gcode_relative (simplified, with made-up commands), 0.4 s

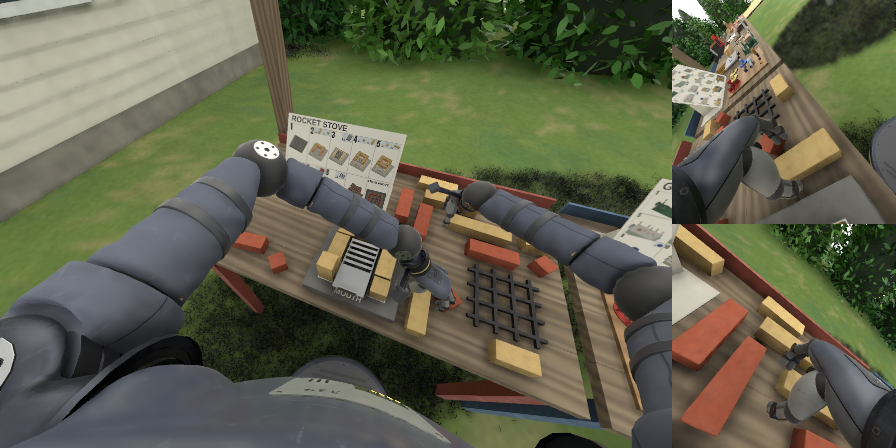R 671 -252 876, -1 0 -100, 98 -20 -1, 57, tips 15 11 124, 24 83 125, 6 83 125, -10 40 66, -21 39 59. L 363 -169 875, 0 1 -100, 17 99 1, 65, tips 15 -7 124, 24 -87 126, 7 -87 125, -10 -40 66, -21 -39 60. Base. Camera 123 15 1465, 59 12 -80, 21 -98 0

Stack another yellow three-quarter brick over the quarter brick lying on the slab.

T1 G91 G1 X0.0 Y0.0 Z0.0 A0.0 B0.0 C0.0 S58.0
T2 G91 G1 X-0.9 Y-1.1 Z-1.1 A0.0 B0.0 C0.0 S65.5
